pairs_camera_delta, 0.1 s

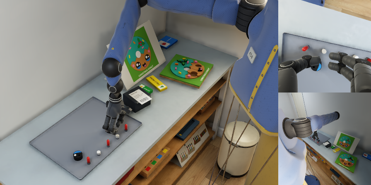R -118 182 1696, -3 82 58, -47 50 -73, 21, tips 0 -22 158, 15 21 160, -15 21 160. Camera 1276, 1 -78 -63

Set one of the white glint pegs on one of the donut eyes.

position x=+1 y=+5 z=+3 rotation rx=-0.3 ry=+0.0 rz=+0.4 thumb thumb_x=+0 thumb_y=+0 thumb_z=+0 index index_x=+0 index_y=+0 index_z=+0 middle middle_x=+0 middle_y=+0 middle_z=+0
